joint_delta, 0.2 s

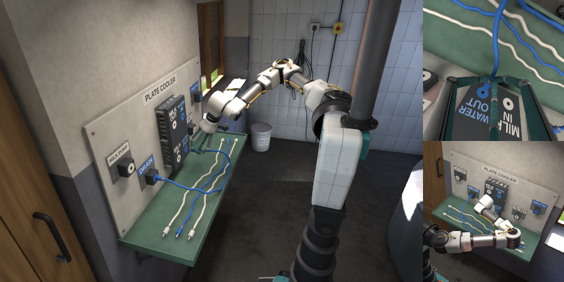R joints 104 58 -114 129 62 -69 -12, 584 -222 116, 41 0 -91, 1 100 0, 2, tips 0 -16 197, 3 1 198, -1 3 195. Torso joints 374. Base. Camera 99 709 782, 35 -79 -50, -92 -38 -4

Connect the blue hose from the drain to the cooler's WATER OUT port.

R498493502485499505495568t500540481i451472463m541473471 B500500500
